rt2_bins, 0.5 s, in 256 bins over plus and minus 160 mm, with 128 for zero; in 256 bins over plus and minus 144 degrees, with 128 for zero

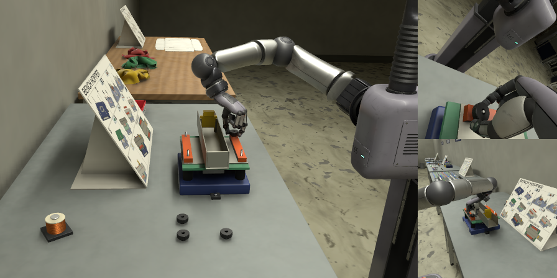R 419 -167 109, 0 0 -100, -82 57 0, 13, tips 11 22 104, 12 57 105, 5 38 53, -8 36 47. Base. Camera 612 885 522, -11 -92 -38, -99 10 4

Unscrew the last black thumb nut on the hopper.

0 124 128 137 128 128 73 192 128 124 128 128 132 128 128 127 133 128 127 132 128 128 128
